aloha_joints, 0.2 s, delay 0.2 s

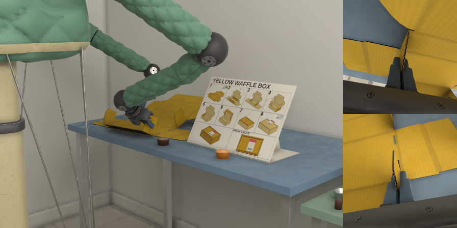R joints 60 7 -123 102 -4 -75 -71, 533 212 51, 71 31 -64, 40 -92 0, 3. L joints 53 61 -87 82 95 -78 -140, 621 521 59, -42 -18 -89, 39 -92 0, 2. Torso joints 931. Base. Camera -364 -1690 509, 46 87 -19, 88 -47 -1
[0.919, 1.061, -1.522, 1.425, 1.656, -1.359, -2.443, 0.02, 1.039, 0.126, -2.138, 1.779, -0.077, -1.307, -1.247, 0.02, 0.931, 0.000, 0.000, 0.000]

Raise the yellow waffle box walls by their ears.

[0.882, 1.185, -1.534, 1.672, 1.344, -1.094, -2.225, 0.00, 1.111, 0.091, -2.045, 1.718, 0.457, -1.187, -1.472, 0.00, 0.931, 0.000, 0.000, 0.000]
